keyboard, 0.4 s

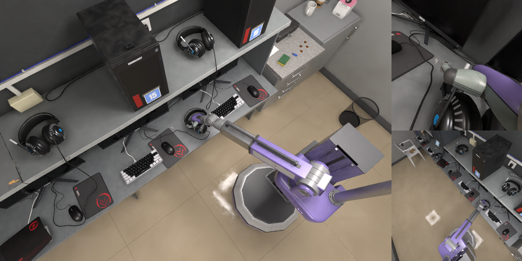R -19 1551 685, -15 98 -10, -72 -4 70, 0, tips 74 67 75, 21 54 121, 5 52 119, -13 102 120, -34 103 97. Camera 1603, 0 92 38, 100 0 0

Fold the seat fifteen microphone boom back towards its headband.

> thumb -2 0 2 index 0 1 0 middle 0 3 2 ring -1 -22 0 little -6 -19 7
